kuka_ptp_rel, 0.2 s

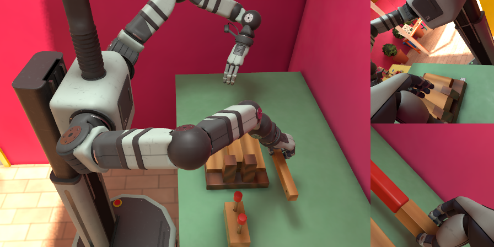R joints 115 20 61 87 44 5 -27, 607 -41 140, 0 16 -99, 98 19 3, 20, tips 13 21 105, 17 54 106, 3 54 105, -10 53 102. L joints 141 26 -4 81 -49 -78 -80, 462 262 216, -6 3 -100, 37 93 0, 73, tips 12 4 105, 18 -82 106, 3 -82 106, -11 -83 102. Torso joints 730. Base. Camera 365 -706 892, -5 72 -70, 100 7 -1

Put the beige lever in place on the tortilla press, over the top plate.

R: PTP_REL {A1 3.29, A2 -2.75, A3 2.49, A4 5.01, A5 4.50, A6 1.45, A7 7.37}
R: GRIP(4.8)
L: PTP_REL {A1 -0.05, A2 0.02, A3 0.05, A4 -0.06, A5 0.02, A6 -0.03, A7 0.01}
L: GRIP(73.2)
